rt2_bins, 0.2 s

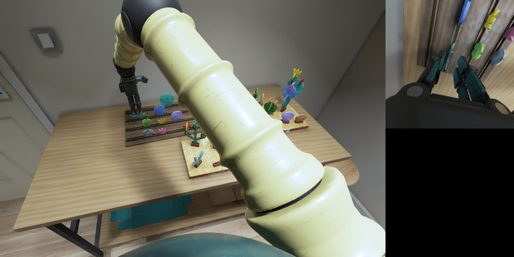R 935 -3 106, 0 0 -100, -100 8 0, 29. Base. Camera 127 -26 701, 66 -23 -71, -33 -94 0

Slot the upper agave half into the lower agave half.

0 129 129 111 128 128 128 188 128 128 128
